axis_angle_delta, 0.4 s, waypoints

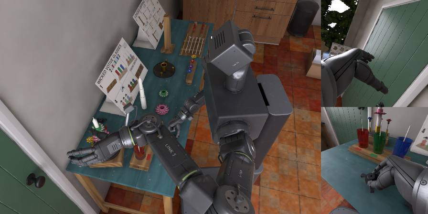R 258 -148 838, 5 58 -81, 100 -9 0, 10, tips 11 23 105, 13 54 105, 5 37 53, -8 34 48, -18 34 44. L 540 234 1450, 91 -33 -26, -39 -90 -21, 81, tips 13 10 103, 18 -89 104, 3 -89 105, -11 -90 102, -24 -88 86. Base. Camera 301 610 2066, 1 -62 -78, -100 4 -5

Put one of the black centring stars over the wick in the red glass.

right position: 7.9 5.3 12.2; rotation: -0.01 0.00 1.00 24.8; gripper: 0.0; thumb: 0.4 1.4 -0.4; index: 0.2 -1.2 -0.4; middle: 0.0 0.1 -0.1; ring: -0.1 0.2 -0.2; little: 0.0 0.1 -0.1
left position: 0.1 0.0 0.0; rotation: 0.66 -0.64 -0.39 0.1
base: 0.0 0.0 0.0
